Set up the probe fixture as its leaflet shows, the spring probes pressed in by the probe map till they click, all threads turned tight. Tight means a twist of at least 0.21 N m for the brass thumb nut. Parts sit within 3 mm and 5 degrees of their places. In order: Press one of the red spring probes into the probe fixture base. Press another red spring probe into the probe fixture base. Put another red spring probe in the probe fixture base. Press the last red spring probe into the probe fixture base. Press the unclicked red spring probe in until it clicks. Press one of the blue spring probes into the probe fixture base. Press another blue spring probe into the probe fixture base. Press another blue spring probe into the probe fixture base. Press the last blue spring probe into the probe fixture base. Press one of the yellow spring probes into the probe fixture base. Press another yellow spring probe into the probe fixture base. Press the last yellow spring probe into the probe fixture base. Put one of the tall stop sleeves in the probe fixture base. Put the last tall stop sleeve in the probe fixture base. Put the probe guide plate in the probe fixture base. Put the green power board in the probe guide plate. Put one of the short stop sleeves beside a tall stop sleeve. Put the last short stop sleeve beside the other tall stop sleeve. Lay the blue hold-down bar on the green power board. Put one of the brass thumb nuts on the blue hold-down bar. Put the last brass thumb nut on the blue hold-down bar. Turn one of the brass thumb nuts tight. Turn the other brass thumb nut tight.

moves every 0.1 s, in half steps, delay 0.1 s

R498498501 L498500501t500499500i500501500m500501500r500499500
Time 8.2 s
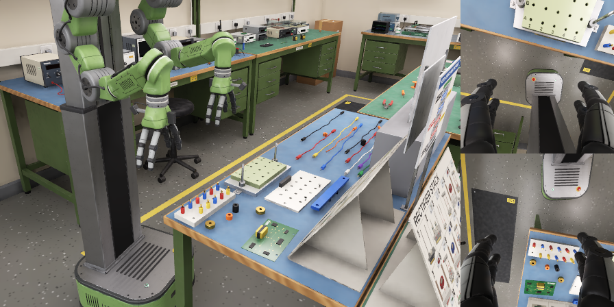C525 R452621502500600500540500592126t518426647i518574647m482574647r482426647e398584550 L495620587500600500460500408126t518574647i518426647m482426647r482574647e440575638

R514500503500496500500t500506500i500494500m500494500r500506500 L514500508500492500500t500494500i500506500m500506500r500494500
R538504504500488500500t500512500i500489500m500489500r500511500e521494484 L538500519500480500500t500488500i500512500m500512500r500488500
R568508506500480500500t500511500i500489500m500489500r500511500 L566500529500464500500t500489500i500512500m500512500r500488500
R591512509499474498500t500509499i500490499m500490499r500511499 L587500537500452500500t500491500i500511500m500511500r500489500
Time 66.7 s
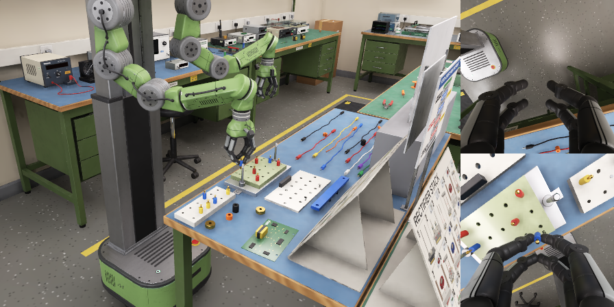C525 R513648556500600500409499459007t519489646i518513646m482506644r482494644e437597570 L547637714500600500584500555029t518523646i518477647m482477647r482523647e485594673

R539508551t500507497m500496498
R521518527
R506516509t500508497i500488495m500495498r500506497
hold
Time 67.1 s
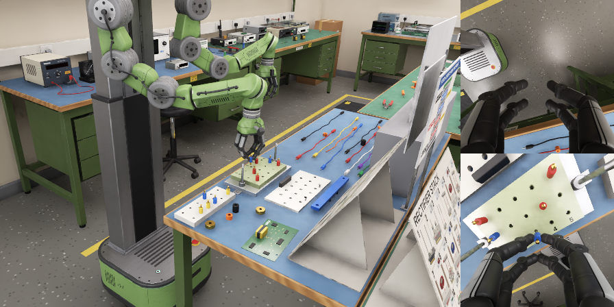C525 R521650566500600500409499459008t519489646i518513646m482506644r482494644e444595573 L547637714500600500584500555029t518523646i518477647m482477647r482523647e485594672

hold
hold
R499502501t500510496i501485494m500491496r500509496
R499508501t500518491i501474487m500481489r500520489
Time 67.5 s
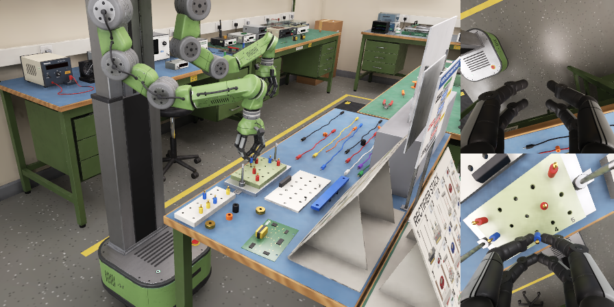C525 R521650566500600500409500459008t519489646i518513646m482507644r482494644e444596573 L546637714500600500584500555029t518523646i518477647m482477647r482523647e485594672

R499510501t500524486i501466479m500473482r500528482
R497512500t500525486i501466479m500473482
R497508500t500526485i501465478m500472482r500528481
R499508499i501465479
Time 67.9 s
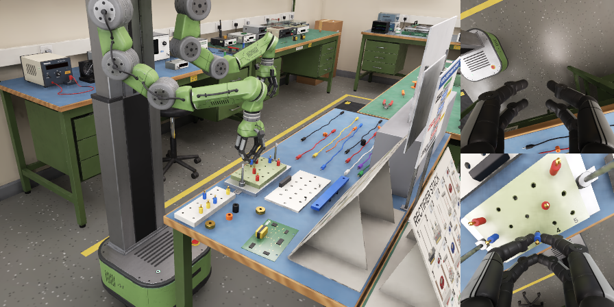C525 R521653566500600500409500459006t519490646i518512645m482505643r482496643e444596573 L547637714500600500584500555029t518523646i518477647m482477647r482523647e485594673

R497510497i501465479
R496514499
R494518500
R493520501
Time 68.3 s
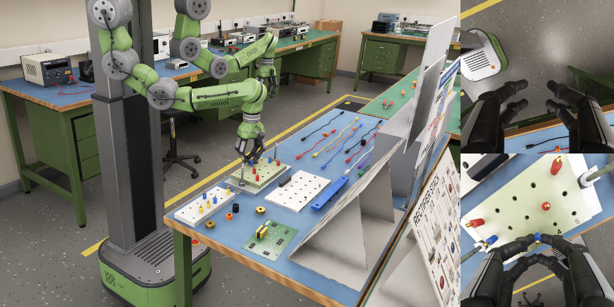C525 R521654566501600500409501459005t519490646i518512645m482505643r482496643e444597573 L546637714500600500584500555029t518523646i518477647m482477647r482523647e485594672

R492518500
hold
hold
R494510500
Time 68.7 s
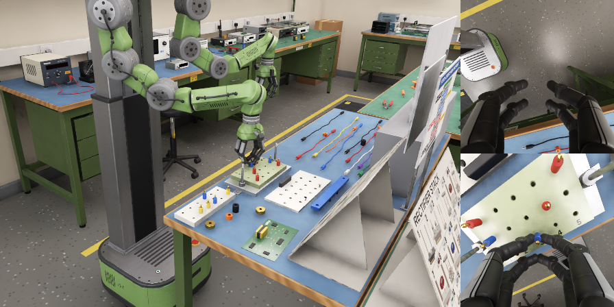C525 R521655566501600499409501459005t519490645i518512645m482505643r482496643e444597573 L546637714500600500584500555029t518523646i518477647m482477647r482523647e485594672

Rt500519491i501473486m500478488r500522487
R494506500t500507497i500490496m500492496r500508496
R494504500t500499500i500500501m500501500r500499500
R494502500t500499500i500501500r500499500
R494498500t500499500i500502500m500501500r500499500
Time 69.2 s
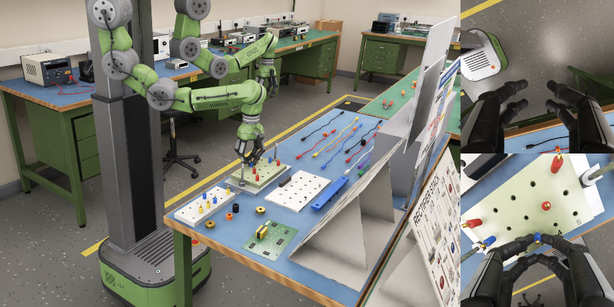C525 R521655566501600500409501459008t519489646i518513646m482506644r482494644e444597573 L546637714500600500584500555029t518523646i518477647m482477647r482523647e485594672

R494478500t500499500i500502500m500502500r500498500
R493458496t500498500i500503500
R482446479500506500500t500499499i500501500
R466450457500514500500t500498500m500503501r500495501
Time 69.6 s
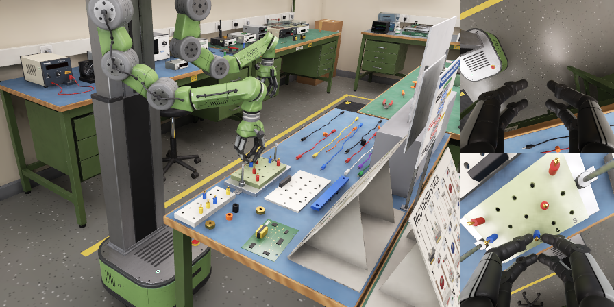C525 R520651566501600500409501459012t519487646i518515646m482509644r482492644e443596573 L547637714500600500584500555029t518523646i518477647m482477647r482523647e485594672

R450468434501520501500t500498500i500501500m500505502r500494502
R440486419501524501500m500506502r500493502
R436496412499526501500t500498501i500501501m500505502
R433498412499526501500m500504501r500497501
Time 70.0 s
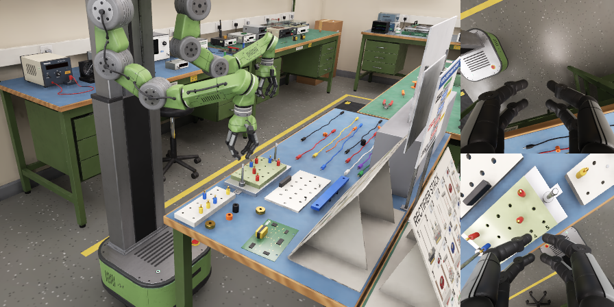C525 R513644556501600501405501469015t519485646i518516646m482512645r482488645e437596570 L546637714500600500584500555029t518523646i518477647m482477647r482523647e485594672

R433498412500526503500r500498501
R433498412500528503500
R433498412499528501500
R433502412499526501500
